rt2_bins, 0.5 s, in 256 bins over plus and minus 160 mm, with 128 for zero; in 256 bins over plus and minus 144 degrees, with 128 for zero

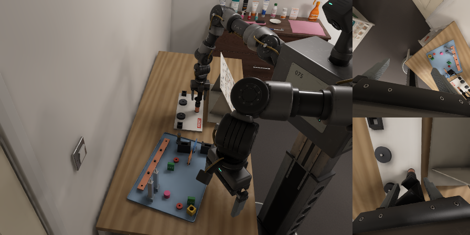R 125 -668 901, 0 1 -100, -92 39 0, 62. L 608 177 1339, 0 0 -100, 0 -100 0, 110. Base. Camera 929 482 1952, -37 -65 -66, -89 46 5

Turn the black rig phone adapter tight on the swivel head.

0 128 128 128 128 128 151 193 128 128 128 128 128 128 0 128 128 128
